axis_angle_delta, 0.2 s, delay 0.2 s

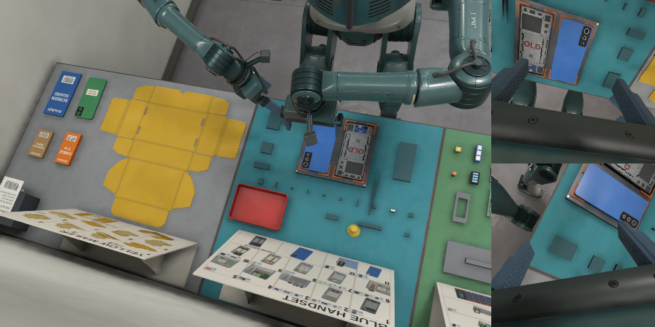R 308 -179 132, -3 51 -86, 77 56 31, 110. L 414 -43 209, 0 0 -100, 0 -100 0, 110. Base. Camera 830 98 1178, -28 -27 -92, -24 95 -20

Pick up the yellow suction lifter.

right position: -1.2 3.6 -1.7; rotation: 0.52 0.48 -0.70 17.7
left position: 0.0 0.0 -0.1
base: 0.0 0.0 0.0
